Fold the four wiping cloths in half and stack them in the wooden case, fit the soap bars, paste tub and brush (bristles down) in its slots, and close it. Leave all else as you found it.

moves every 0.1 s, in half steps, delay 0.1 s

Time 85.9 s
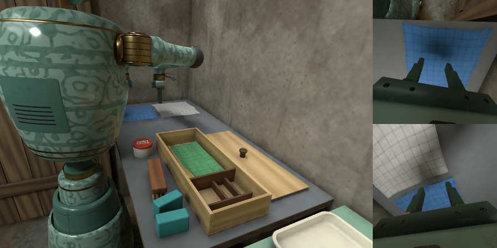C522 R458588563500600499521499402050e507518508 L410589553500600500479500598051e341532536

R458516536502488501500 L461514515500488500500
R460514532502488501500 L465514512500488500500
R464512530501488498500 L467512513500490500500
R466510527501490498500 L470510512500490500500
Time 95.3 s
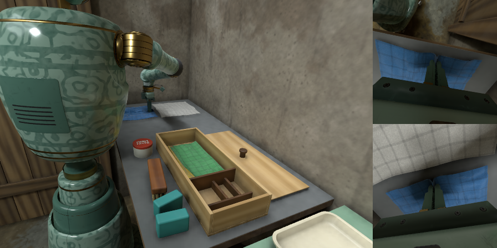C522 R441608574500600501537500407003e483531519 L396610557500600500462500593003e330544531

R500476500 L501472498
R498470499 L501468498
R500466500 L499466497
R500466500 L498464499
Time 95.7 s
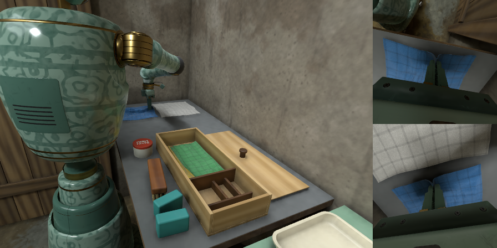C522 R441603574501600501537501407003e485529519 L396604557500600500462500593003e329542532

R500462500 L500462500
R498462499 L500462500
R500458500 L499460497
R501456498 L499456497
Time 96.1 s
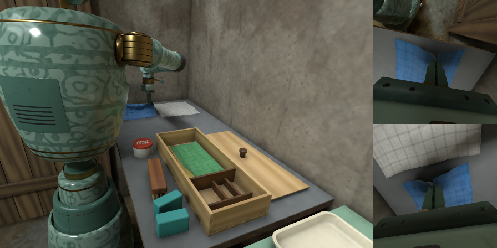C522 R441595575501600501537501407003e487525519 L396597557500600500462500593003e328537534

R501454498 L499454497
R501452498 L499452497
R499450497 L502450497
R502450497 L502450497
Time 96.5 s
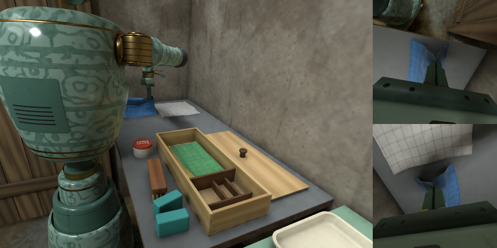C522 R442585574501600501537501407003e489520519 L396587557500600500462500593003e327531536

R504450498 L503450495
R505450496499502502500e510464499 L505450496
R507450492 L507452495500502500500
R513450489500504500500 L511452493500504500500
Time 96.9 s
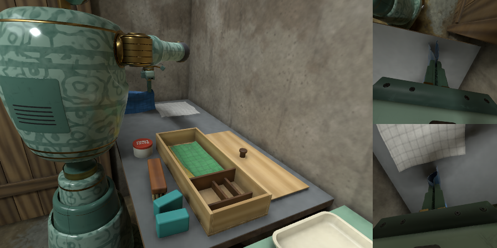C522 R442575574500600501537501407003e491513519 L397576557500600500462500593003e327524538

R522450483500506500500 L518452492499506502500
R529452478500508500500 L523450493499510502500
R536454475498510499500 L528452491500512500500e527476504
R538456471498512499500 L533456491500512500500
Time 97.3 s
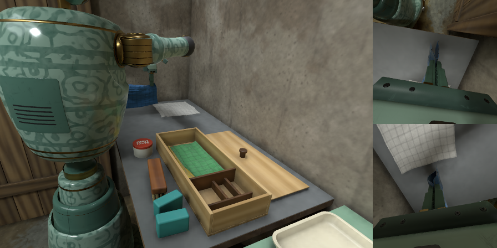C522 R448565570500600501532501405003e496506516 L401566555499600500468500595003e330517540

R540460468498514499500 L536464491500512500500
R541468469499514502500 L536468491500514500500
R541476469499514502500 L536476491500514500500
R537484468500514500500 L534482490501514498500
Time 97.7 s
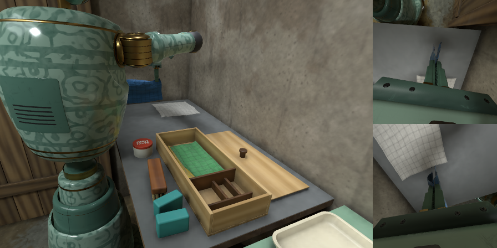C522 R456557564500600501523501403003e505501510 L409559554499600499477500597003e337512540

R537488468498512499500 L534486490501512498500
R537488468498512499500 L535488488500512500500
R537490468500512500500 L535492488500512500500
R538492467500512500500 L535492488500512500500
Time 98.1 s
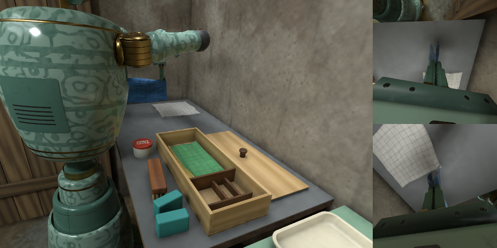C522 R464555557500600501514501401003e512499503 L416556551500600499486501599003e345510540

R536492466498512499500 L535492488500512500500
R535492467498512499500 L535492488501512498500
R535494467500512500500 L533494487501512498500
R534496469500512500500 L532496489500512500500
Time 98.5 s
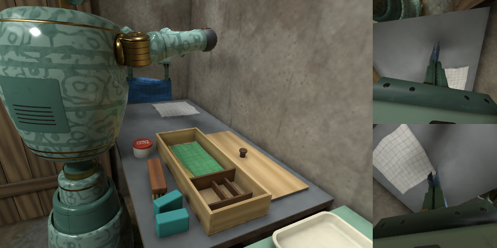C522 R472553551500600501505501400003e518498496 L423555549500600500495500600003e352509539

R532496470500512500500 L532496489502512501500
R531496471498512499500 L532496489502510501500
R528496472498510499500 L529496489501510498500
R524498475500508500500 L527498490501510498500e528510491
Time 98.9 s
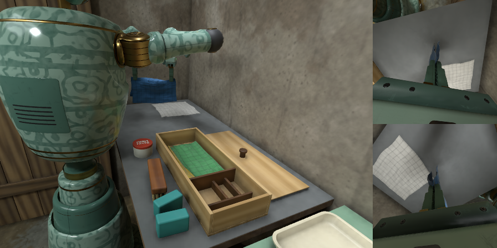C522 R479553545500600500497500400003e524498488 L430554547499600500503500600003e359509537

R523500476500508500500 L524500491500508500500
R521500480500508500500 L521500491500506500500
R513498486 L513498494500504500500
R503498495
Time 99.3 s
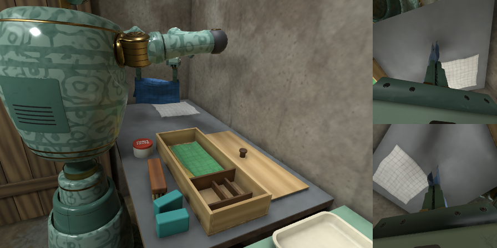C522 R484553540500600501491501400003e527499482 L435554545500600500508500600003e364510535

hold
hold
hold
hold
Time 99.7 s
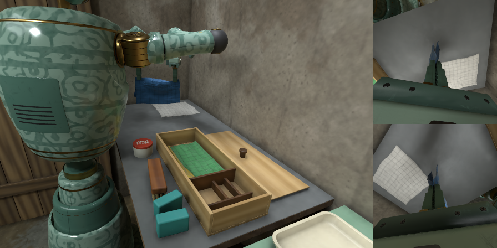C522 R484553540500600501491501400003e527499481 L435554545500600500508500600003e365510535

hold
hold
B500500497
B500500489
B500500479
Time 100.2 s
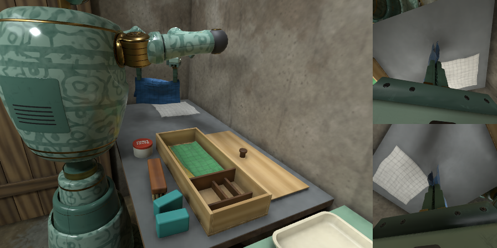C522 R484553540500600501491501400003e527499481 L435554545500600500509500600003e365510535

B501501469
B501501460
B501501451
B501501444
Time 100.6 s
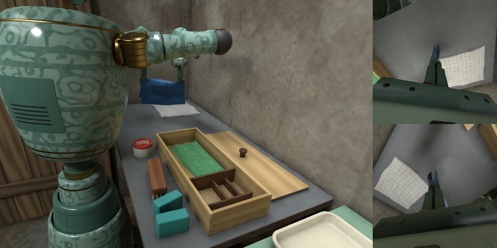C522 R492553532500600501483501402003e530499470 L444554542500600500517500599003e373510538

B501501436
B501501430
B502501426
B502501422
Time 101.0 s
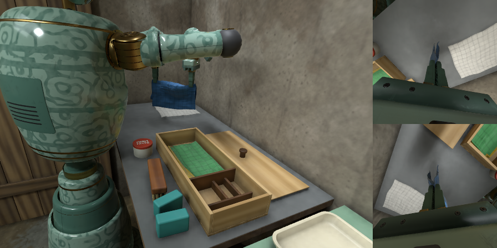C522 R507553514500600500465501406003e533499445 L461554532500600500535500594003e391510540

B502501418
B501501417
B501501416
B502501416
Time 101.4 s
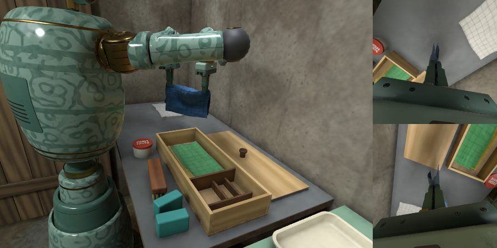C522 R521553486500600500444501417003e530499413 L481554514499600500556500583003e414510539

B502502419
B502502421
B501501425
B501501430
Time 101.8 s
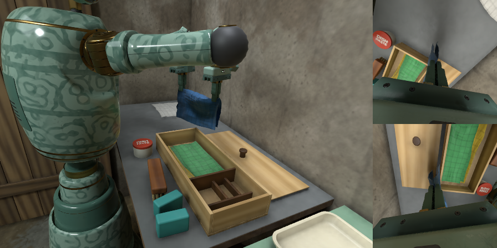C522 R528553456501600500426501433003e520499383 L496554492500600500574500568003e437510532

B501501436
B501501443
B501500450
B501500459
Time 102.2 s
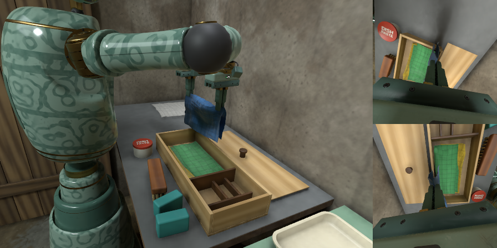C522 R528553430501600500415501448003e506499360 L504554472500600500585500552003e453510523

B501501469
L499500502 B501501478
B500500488
hold
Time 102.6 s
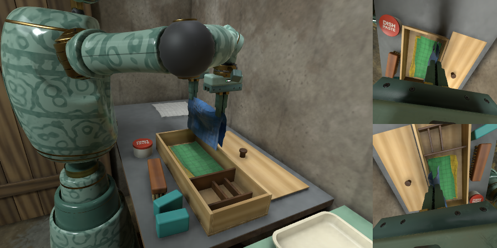C522 R526553417501600500410501457003e498499350 L506554462500600500590500544003e461510517

hold
hold
hold
hold
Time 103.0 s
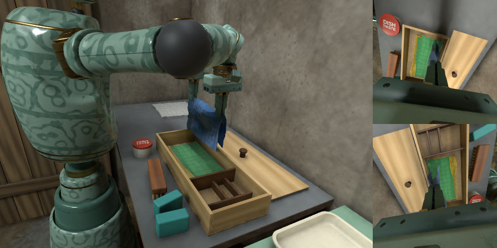C522 R526553416501600500410501457003e497499349 L506554461500600500590500543003e462510516

hold
hold
hold
hold
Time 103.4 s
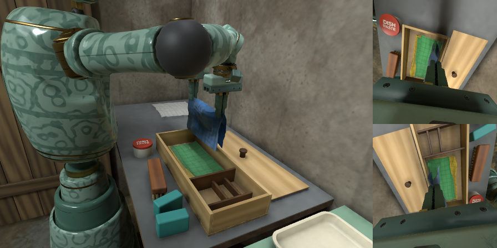C522 R526553417501600500410501457003e497499349 L506554461500600500590500543003e462510516

hold
hold
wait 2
R499504497 L501504498
R499510497 L501508498
